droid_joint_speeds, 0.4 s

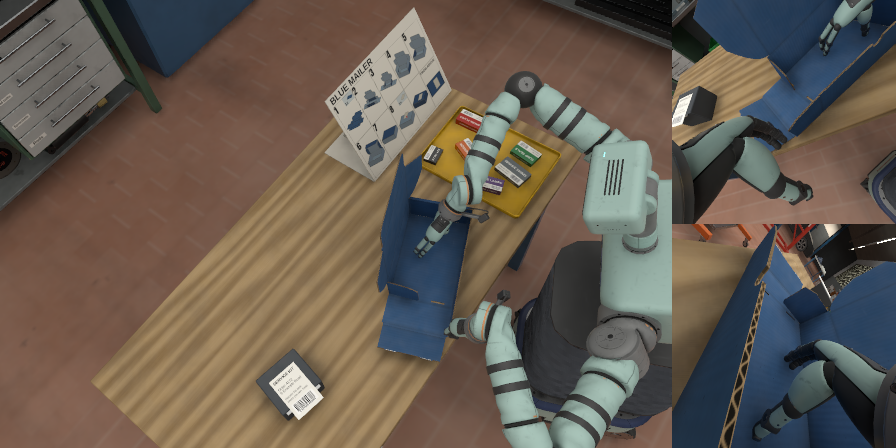R joints 118 57 -102 112 76 -41 46, 555 -39 12, 17 -7 -98, 52 86 2, 81, tips 9 -8 104, 17 89 104, 3 86 105. L joints 77 91 -36 134 129 -104 98, 419 229 104, -37 -9 -93, -93 5 36, 61, tips 13 -2 104, 18 -76 105, 4 -76 105. Torso joints 107. Base. Camera 497 679 1423, 20 -45 -87, -96 -25 -10

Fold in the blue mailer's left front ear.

[0.00, 0.00, 0.00, 0.00, 0.00, 0.00, 0.00, 0.00, 0.000, 0.000, 0.000, 0.000, 0.000, 0.000, 0.000, 0.000, 0.000, 0.05, -0.47, -0.20, -0.05, -0.32, -0.18, 0.35, 0.23, 0.000, 0.000, 0.000, 0.000, 0.000, 0.000, 0.000, 0.000, 0.000, -0.001, 0.000, 0.000, 0.000]
